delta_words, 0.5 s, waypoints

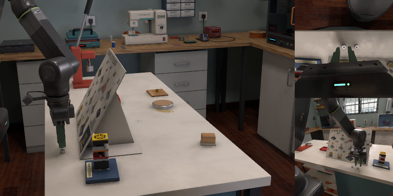R -275 478 1116, 0 100 0, -33 0 94, 25. Base. Camera 519, 0 29 96, 100 2 0

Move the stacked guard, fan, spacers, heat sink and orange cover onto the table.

R right 22 up 98 near 21 tipaway 0 open 37 B500499500
